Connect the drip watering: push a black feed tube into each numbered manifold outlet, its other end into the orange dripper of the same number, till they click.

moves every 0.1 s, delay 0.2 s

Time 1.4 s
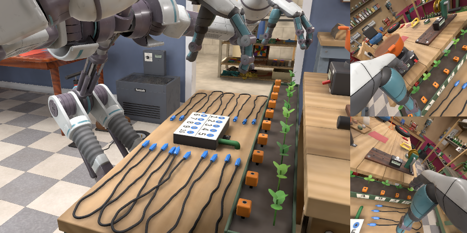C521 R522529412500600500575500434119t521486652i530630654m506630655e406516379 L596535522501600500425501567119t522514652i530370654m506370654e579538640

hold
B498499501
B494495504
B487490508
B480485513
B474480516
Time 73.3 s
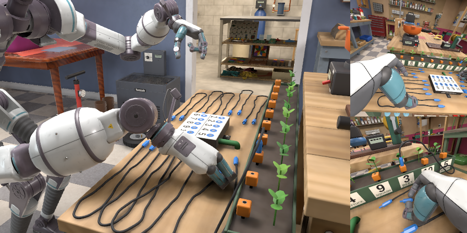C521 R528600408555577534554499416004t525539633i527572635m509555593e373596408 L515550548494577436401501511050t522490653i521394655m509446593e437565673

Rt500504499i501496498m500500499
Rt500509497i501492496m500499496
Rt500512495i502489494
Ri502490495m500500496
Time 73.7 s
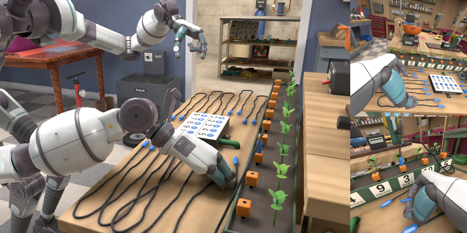C521 R528600408555577534554499416001t525540633i527570636m509555593e373596408 L515550548494577436401501511050t522490653i521394655m509446593e437565673

R500499500m500500496
R500497500t500511495m500500496
R500493499t500510496m500500496
R500490500t500506497i501494497m500500496
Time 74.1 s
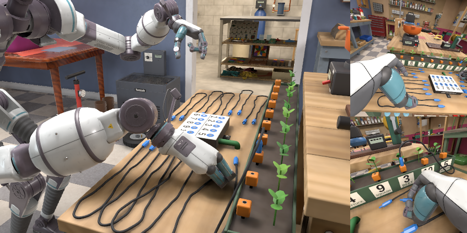C521 R528600408555577534554499416000t525542633i527568635m509554587e373596408 L515550548494577436401501511050t522490653i521394655m509446593e437565673

R500489500t500505498i501495498m500500496e502494496
R500490500m500500496
R500489499m500501497
R500490500
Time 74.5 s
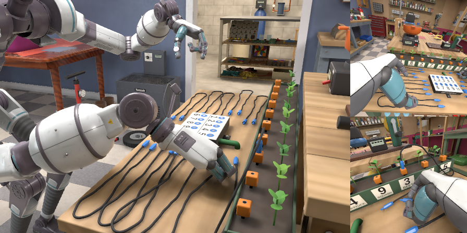C521 R528596408555577534554499416000t525542633i527568635m509554582e374594407 L515550548494577436401501511050t522490653i521394655m509446593e437565673

R500493500
hold
hold
hold
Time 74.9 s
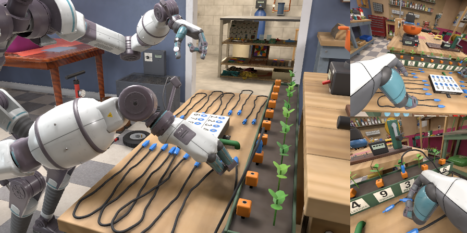C521 R528592408555577534553499415000t525542633i528568636m509555579e375593406 L515551548494577436401501511050t522490653i521394655m509446593e437565673

R500491496497498500500t500506497i501494497m500501499
R500482491493495500500
R499479485489492499500t500508497i501492496
R499483482486491499500i501493496
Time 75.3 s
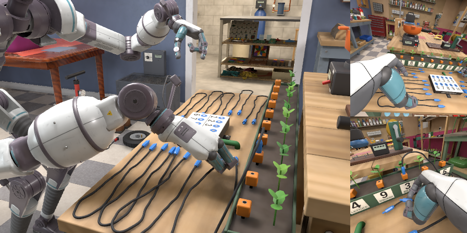C521 R528590407554578532555496417000t525542633i528568636m509556579e375592405 L515551548494577436401501511050t522490653i521394655m509446593e437565673

R499485480485490500500i501492496
R499488482485489500500
R499489482485490499500e492481483
R499491483485490499500t501510496i502491495
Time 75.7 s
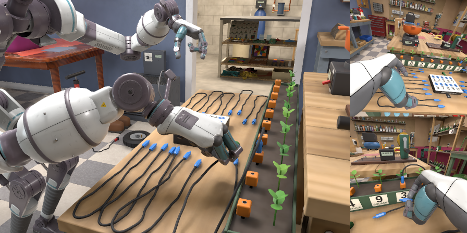C521 R527583399550583523566480428000t525542634i527568636m509556578e374585399 L515550548494577436401501511050t522490653i521394655m509446593e437565673

R499490484485490499500t501511495i502490494
R499492485486490500500t501512494i502488493
R500492486486490500500t501513493i503487492
R500492486485489499500t501512494i503488493
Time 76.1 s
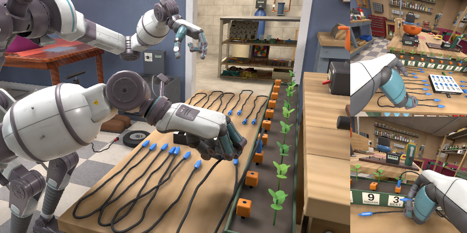C521 R527579391548587511576465445000t525542634i527568636m509556578e370578392 L515550548494577436401501511050t522490653i521394655m509446593e437565673

R499492487485489499500t501513494i502487492
R499492488485490499500t502514493i499486491
R499492488485490499500t502513494i499488492
R500494489486490500500t502511495i501489494
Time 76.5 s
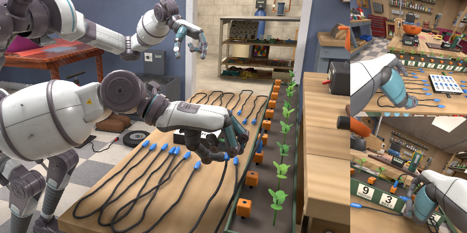C521 R527576385548588499582454467000t524542633i530568636m509556578e368571387 L515551548494577436401501511050t522490653i521394655m509446593e437565673

R500492489486490500500t501509496i502491495
R499493489485489499500t501508496
R499493489485489499500t501507497i501493496
R499494489485490500500i501492495
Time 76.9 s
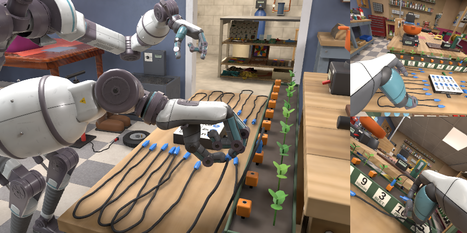C521 R527573380549586487586449490000t524542633i528568636m509556578e366565384 L515551548494577436401501511050t522490653i521394655m509446593e437565673

R499493491486490500500i501493496
R499493491486490499500t501507497
R499493490485490499500
R498494490485490500500
